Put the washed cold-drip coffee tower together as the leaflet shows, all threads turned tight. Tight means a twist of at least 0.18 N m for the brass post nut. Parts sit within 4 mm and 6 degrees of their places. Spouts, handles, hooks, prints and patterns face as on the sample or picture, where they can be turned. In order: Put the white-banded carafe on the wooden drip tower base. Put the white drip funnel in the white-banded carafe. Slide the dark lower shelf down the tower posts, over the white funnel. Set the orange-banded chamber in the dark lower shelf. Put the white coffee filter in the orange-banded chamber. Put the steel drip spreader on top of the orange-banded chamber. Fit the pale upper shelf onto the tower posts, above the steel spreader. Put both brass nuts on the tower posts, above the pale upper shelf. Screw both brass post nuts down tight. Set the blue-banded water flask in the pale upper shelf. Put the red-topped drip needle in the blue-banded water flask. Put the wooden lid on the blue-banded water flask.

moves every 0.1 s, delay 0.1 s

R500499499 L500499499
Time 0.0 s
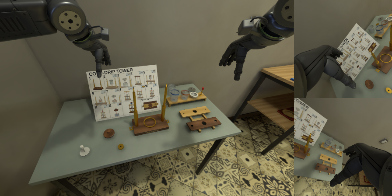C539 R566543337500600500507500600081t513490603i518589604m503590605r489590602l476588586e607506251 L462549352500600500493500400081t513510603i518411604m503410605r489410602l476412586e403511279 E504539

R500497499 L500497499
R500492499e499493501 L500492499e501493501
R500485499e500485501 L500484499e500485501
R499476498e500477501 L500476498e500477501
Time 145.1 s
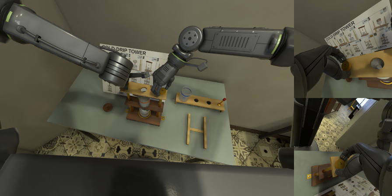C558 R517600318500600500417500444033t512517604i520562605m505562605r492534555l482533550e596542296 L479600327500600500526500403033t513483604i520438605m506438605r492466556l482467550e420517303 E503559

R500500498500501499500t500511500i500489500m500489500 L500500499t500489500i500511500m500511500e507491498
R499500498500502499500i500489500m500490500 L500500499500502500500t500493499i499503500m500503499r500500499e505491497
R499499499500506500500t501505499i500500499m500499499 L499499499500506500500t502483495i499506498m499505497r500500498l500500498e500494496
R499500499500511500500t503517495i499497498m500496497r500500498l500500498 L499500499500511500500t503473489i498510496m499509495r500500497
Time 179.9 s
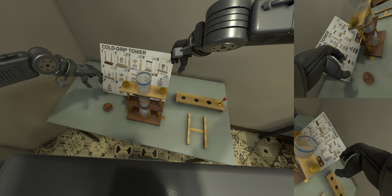C558 R533576327499600500478500598031t513517604i520560605m505561605r492534555l482533550e611521276 L442614335500600500421500438034t512484605i519437606m505437605r491466556l482467550e377547269 E503559

R559531506t499500500i500501500m500501500r499500500l500500501e536533464 L497562498501504501500e510518519
R558532505i500501500e531533463 L497562498500503501500e511524518
R557534505e527534464 L497561499500503500500
R556535505e522530465 L497559499500503500500
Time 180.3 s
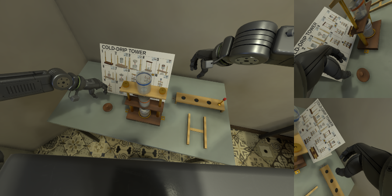C558 R553587329499600500478500598030t512519604i520560605m505561605r491534555l482533550e622533263 L441636335500600500419500442034t512484605i519437606m505437605r491466556l482467550e380554276 E503559

R556536505t500499500r501500500e517530468 L498555499
R555537504e514529469 L499544499
R554538504l500500499 L499531499501501500500
R554538504 L499517499
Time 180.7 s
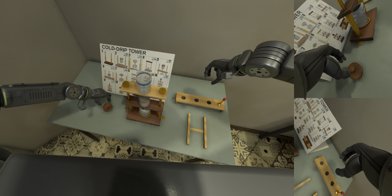C558 R572600331499600500478500598031t512518604i520561605m505561605r492534555l482533551e628543252 L440654335500600499417500444034t512484605i519437606m505437605r491466556l482467550e385562281 E503558

R553539504
R552540504
R551542504
R549543504
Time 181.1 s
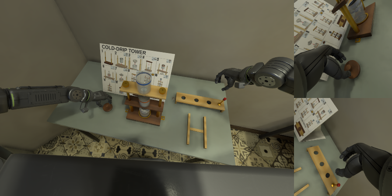C558 R592616333499600499478500598031t512517604i520561605m505561605r492534555l482533550e629548246 L440657335500600500417500445034t512484605i519437606m505437605r491466556l482467550e385564281 E503559

R547544504e499511503 Le501500501
R542546503
R536545503
R525538502
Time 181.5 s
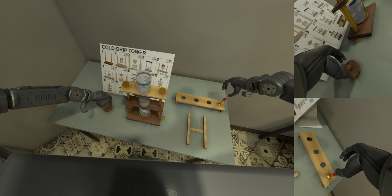C558 R606630334499600499478500598031t512517604i520561605m505561605r492534555l482533550e628552249 L440658335500600500417500445034t512484605i519437606m505437605r491466556l482467550e385564281 E503559

R514529501
R505517499
R501508499
hold
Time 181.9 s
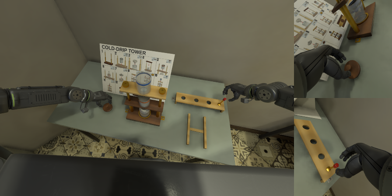C558 R611640335500600500478500598031t512517604i520561605m505561605r492534555l482533550e628554252 L440658335500600500417500445034t512484605i519437606m505437605r491466556l482467550e385564281 E503559

hold
hold
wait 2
R498498499
hold
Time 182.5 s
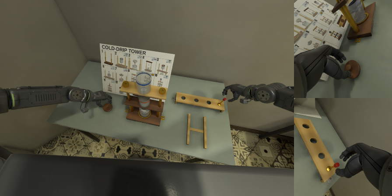C558 R611640335500600500479500598031t512517604i520561605m505561605r492534555l482533550e628554252 L440658335500600500417500445034t512484605i519437606m505437605r491466556l482467550e385564281 E503559

R498498499
hold
hold
hold
R500505499t500504501i500495500m500496501 L500506499t500494500i500507500m500506500
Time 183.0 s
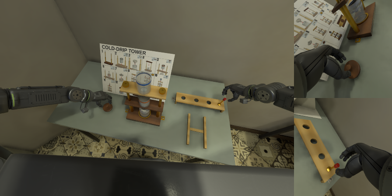C558 R611640335500600500479500598031t512517604i520561605m505561605r492534555l482533550e628554252 L440658335500600500417500445034t512484605i519437606m505437605r491466556l482467550e385564281 E503559

R500510500 L499512499t500488500i500513500m500511500
R500512500t500504500i500494500m500495500 L499514499t500488500m500512500
R499509500t500506500i500494500m500494500 L500511500t501494499i500504499m500503499l501500499
R499505499t500506500i500494500m500494500 L500507499t500499499i500503499m500502499l501500500
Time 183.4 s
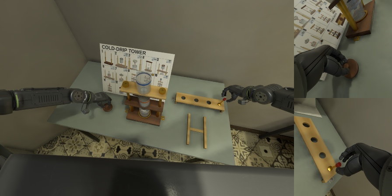C558 R611643335500600500479500598021t512522605i520554606m505556605r492534555l482533550e627555254 L440662335500600500417500445013t513474605i520448606m505448605r491466556l482467550e386567281 E503559

Ri500494500m500495500 L500503499t500497499i500504499m500502499
Rt500505500i500495500m500494500 Lt500492498i500507499m500505499r500500499l500500499
Rt500502499i500499499m500499499 Lt501486496i499508498m500507498r500500497l500500498
Rt501507498i499497499m500496499r500500499 Lt501485496
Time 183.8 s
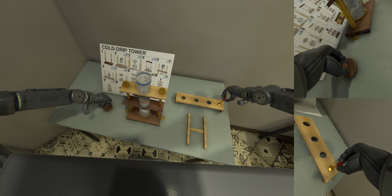C558 R611644335500600500479500598010t512527605i520549605m505550605r492534555l482533550e627555254 L440663335500600500417500445011t512473604i520451606m505449605r491466554l482467549e386567281 E503559

Rt501512496i499494498m500495497r500500497l501500498 Ll501500498
Rt501514496i499492498m500493498 Lr500500498l501500498
Rm500494497 Lm499507497r500500498
Rr499500498l501500498 Lt502487496r500500498l500500498
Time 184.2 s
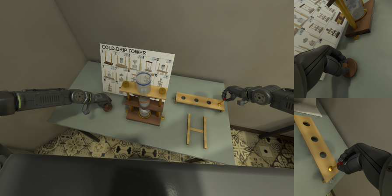C558 R611644335500600500479500598006t513530604i520547605m505549605r492534553l483533548e627555254 L440663335500600500417500445010t512472605i520450606m505449605r492466552l483467547e386567281 E503559

Rm500494497r499500498
R500494499r500500498l500500498 L500495499t501489496i499506498m500506498r500500498l500500498
R500485499r500500498l500500498 L500486499r500500498
R496473499 L500471499500499500500l500499498
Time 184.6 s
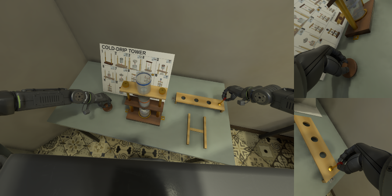C558 R611641335500600500479500598006t513530604i520547605m505549605r492534550l482533545e627555253 L440660335500600500417500445010t513472604i521451606m505449605r492466549l482467545e386566281 E503559

R490461498r500500498l500500498 L501456499500498500500t501488496r500499498
R480453496 L502444499t501487496m500507497e487468488
R471449495 L502438500500497500500i498507498l500499499
R463448495 L503435500500497500500r500499499
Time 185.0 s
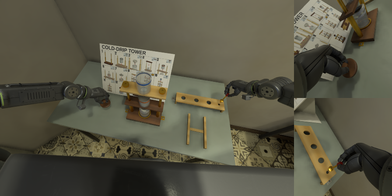C558 R605628334500600500479500598006t513530604i520547605m505549605r492534549l482533544e629552247 L440644335500600500418500443010t513472604i521451606m505449605r492465548l482466543e381556277 E503559

R458449495r500501499l500501499 L504433499500496500500
R456451494 L504433499500496500500
R454452494 L504433500500496500500
R453453493 L504433500499496500500
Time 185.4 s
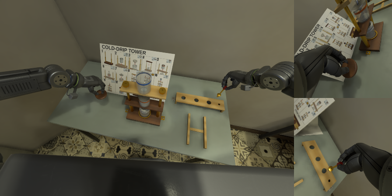C558 R591610333500600500479500598006t513530604i520547605m505549605r492534548l482534543e629550245 L442621335500600501421500439010t513472604i520451606m505449605r492465547l482465543e377550269 E503559

R452455493r499501499l500501500 L504433500499496500500t502488497i499506498r500499499
R451456493 L504433499499496500500e498485492
R450457494 L504433499500497500500e499484495
R449457493 L503434499500497500500t501490497e500483497
